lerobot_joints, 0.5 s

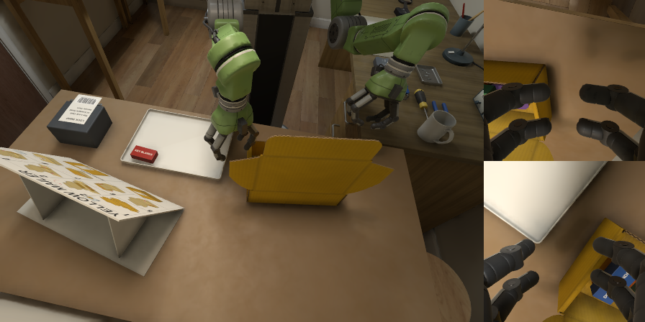R joints -4 -12 83 41 122 145 7, 514 -169 114, 0 0 -100, -48 88 0, 56, tips 18 -36 147, 18 36 147, -18 35 147, -18 -35 146. L joints 9 -32 67 92 131 151 22, 442 197 131, 25 -19 -95, 9 98 -17, 24, tips 18 20 130, 18 -20 130, -18 -19 130, -18 20 131. Torso joints 707. Base. Camera 920 -183 642, -56 6 -82, 3 100 6
{"right_j1.pos": -3.6, "right_j2.pos": -12.2, "right_j3.pos": 82.7, "right_j4.pos": 41.4, "right_j5.pos": 122.3, "right_j6.pos": 145.3, "right_j7.pos": 6.8, "right_grip.pos": 44, "right_thumb_x.pos": 18.0, "right_thumb_y.pos": -35.9, "right_thumb_z.pos": 146.9, "right_index_x.pos": 18.4, "right_index_y.pos": 35.7, "right_index_z.pos": 146.7, "right_middle_x.pos": -18.4, "right_middle_y.pos": 35.2, "right_middle_z.pos": 146.9, "right_ring_x.pos": -18.4, "right_ring_y.pos": -35.4, "right_ring_z.pos": 146.3, "left_j1.pos": 8.8, "left_j2.pos": -31.9, "left_j3.pos": 67.1, "left_j4.pos": 92.2, "left_j5.pos": 131.4, "left_j6.pos": 151.0, "left_j7.pos": 21.8, "left_grip.pos": 19, "left_thumb_x.pos": 18.5, "left_thumb_y.pos": 20.0, "left_thumb_z.pos": 130.1, "left_index_x.pos": 18.4, "left_index_y.pos": -19.9, "left_index_z.pos": 130.2, "left_middle_x.pos": -18.4, "left_middle_y.pos": -19.4, "left_middle_z.pos": 130.3, "left_ring_x.pos": -18.4, "left_ring_y.pos": 19.8, "left_ring_z.pos": 130.7, "t1.pos": 707.0, "forward.pos": 0.0, "left.pos": 0.0, "turn_left.pos": 0.0}

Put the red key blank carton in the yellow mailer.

{"right_j1.pos": 12.7, "right_j2.pos": -16.0, "right_j3.pos": 86.6, "right_j4.pos": 39.8, "right_j5.pos": 123.7, "right_j6.pos": 143.2, "right_j7.pos": -29.5, "right_grip.pos": 44, "right_thumb_x.pos": 18.0, "right_thumb_y.pos": -36.1, "right_thumb_z.pos": 146.9, "right_index_x.pos": 18.4, "right_index_y.pos": 36.1, "right_index_z.pos": 146.7, "right_middle_x.pos": -18.4, "right_middle_y.pos": 35.6, "right_middle_z.pos": 146.9, "right_ring_x.pos": -18.4, "right_ring_y.pos": -35.7, "right_ring_z.pos": 146.3, "left_j1.pos": 8.7, "left_j2.pos": -32.3, "left_j3.pos": 68.8, "left_j4.pos": 91.4, "left_j5.pos": 130.4, "left_j6.pos": 152.1, "left_j7.pos": 21.0, "left_grip.pos": 19, "left_thumb_x.pos": 18.5, "left_thumb_y.pos": 19.1, "left_thumb_z.pos": 130.1, "left_index_x.pos": 18.4, "left_index_y.pos": -20.0, "left_index_z.pos": 130.2, "left_middle_x.pos": -18.4, "left_middle_y.pos": -19.3, "left_middle_z.pos": 130.2, "left_ring_x.pos": -18.4, "left_ring_y.pos": 20.5, "left_ring_z.pos": 130.6, "t1.pos": 701.5, "forward.pos": -0.1, "left.pos": 0.0, "turn_left.pos": 0.0}
